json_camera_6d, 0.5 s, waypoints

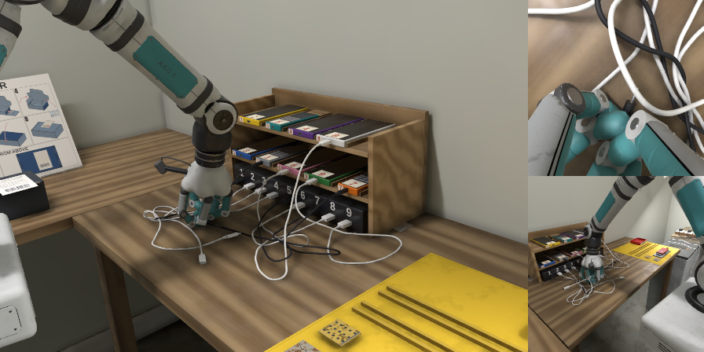R -130 105 1089, -15 89 43, 87 -9 49, 7, tips 0 -5 132, -21 7 90, 10 13 131, 14 1 115, 9 -9 116. Base. Camera 459, -7 -94 -34
{"arm": {"position": [-0.130, 0.105, 1.089], "rotation": [-0.477, -0.442, 0.760, 0.867, -0.091, 0.490], "gripper": 0.007, "thumb": [0.000, -0.005, 0.132], "index": [-0.021, 0.007, 0.090], "middle": [0.010, 0.013, 0.131], "ring": [0.014, 0.001, 0.115], "little": [0.009, -0.009, 0.116]}, "base": [0.000, 0.000, 0.000]}

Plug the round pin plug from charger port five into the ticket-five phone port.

{"arm": {"position": [-0.121, 0.095, 1.076], "rotation": [-0.477, -0.442, 0.760, 0.867, -0.091, 0.491], "gripper": 0.000, "thumb": [0.000, 0.000, 0.128], "index": [-0.020, 0.007, 0.093], "middle": [0.008, 0.010, 0.128], "ring": [0.013, -0.005, 0.110], "little": [0.012, -0.005, 0.111]}, "base": [0.000, 0.000, 0.000]}
